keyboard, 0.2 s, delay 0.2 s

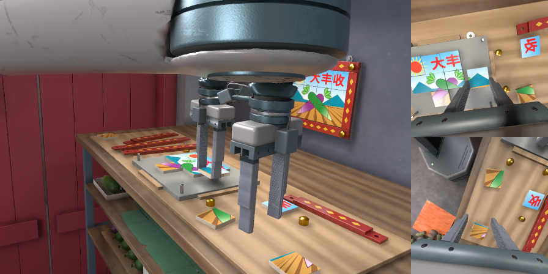R 106 272 550, 0 100 0, 72 0 70, 68. L 21 291 840, 0 100 0, 53 0 -85, 57. Base. Camera 350, 1 24 97, 100 -4 0

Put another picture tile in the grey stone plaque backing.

L> d1 f5 x10
